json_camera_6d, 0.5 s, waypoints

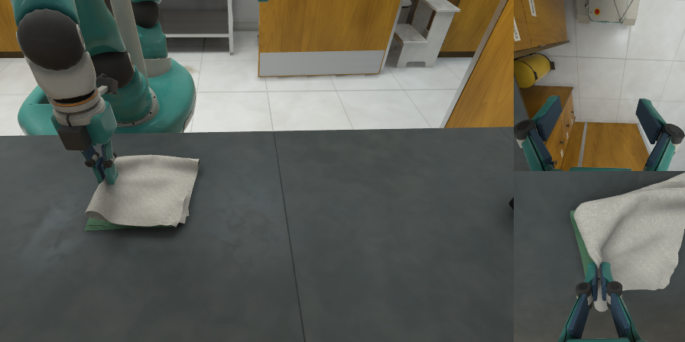R -260 5 579, -1 73 69, 100 4 -2, 3. L 12 -451 857, -2 73 69, -5 -69 73, 96. Camera 1350, 2 -73 -69
{"right": {"position": [-0.260, 0.005, 0.579], "rotation": [0.042, -0.686, 0.726, 0.999, 0.039, -0.021], "gripper": 0.003}, "left": {"position": [0.012, -0.451, 0.857], "rotation": [-0.998, 0.023, -0.051, -0.053, -0.685, 0.726], "gripper": 0.096}}

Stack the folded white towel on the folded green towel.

{"right": {"position": [-0.290, 0.032, 0.597], "rotation": [-0.038, -0.689, 0.723, 0.999, -0.010, 0.043], "gripper": 0.000}, "left": {"position": [0.012, -0.451, 0.856], "rotation": [-0.998, 0.024, -0.051, -0.053, -0.685, 0.726], "gripper": 0.096}}
